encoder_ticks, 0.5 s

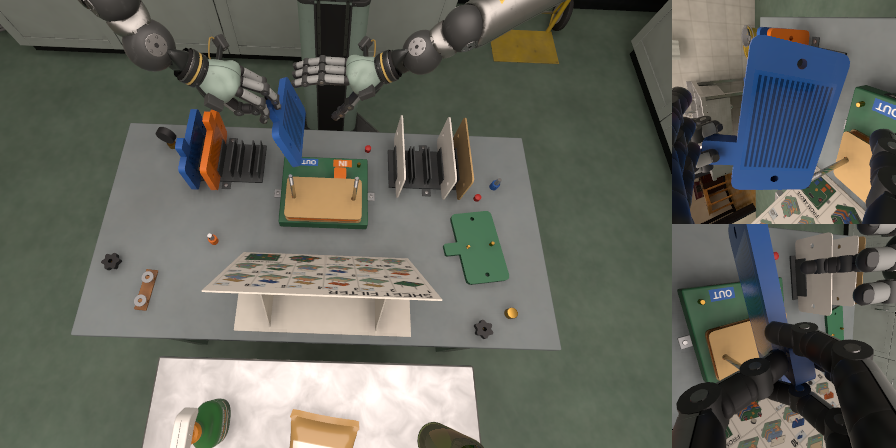R joints 94 56 -101 108 -49 30 57, 494 -116 288, -10 68 -72, -1 73 69, 8, tips 0 -5 140, 23 -4 143, 0 21 148, -23 -10 138. L joints 81 53 -104 122 -23 8 64, 429 -10 258, 1 -84 -55, 0 55 -84, 126, tips 0 76 145, 23 -74 147, 0 -74 146, -23 -74 147. Torso joints 863. Base. Camera 987 32 906, -37 1 -93, -4 100 3
3112,2685,897,3272,1493,2386,2701,8,0,-5,140,23,-4,143,0,21,148,-23,-10,138,2968,2649,864,3438,1791,2140,2778,126,0,76,145,23,-74,147,0,-74,146,-23,-74,147,863,0,0,2048

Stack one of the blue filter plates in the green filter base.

3073,2703,917,3266,1550,2427,2696,0,0,14,129,23,-4,143,0,-17,128,-23,-10,139,2968,2649,864,3438,1791,2140,2778,126,0,76,145,23,-74,146,0,-74,146,-23,-74,147,863,0,0,2048
